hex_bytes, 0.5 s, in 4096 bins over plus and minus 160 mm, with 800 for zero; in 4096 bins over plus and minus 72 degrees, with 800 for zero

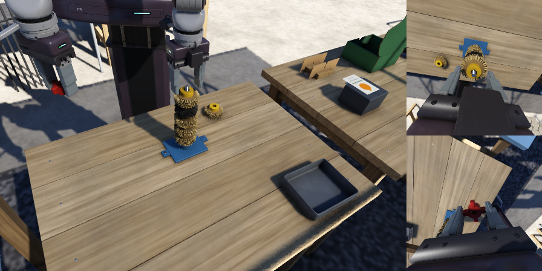R -293 363 496, 0 100 0, -90 0 44, 49. L -15 408 591, 0 100 0, -86 0 -52, 60. Base. Camera 1414, 5 71 70, 100 -7 0

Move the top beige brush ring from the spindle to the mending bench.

7FC8027FE8008008009358058038AB8008008005C9800800800
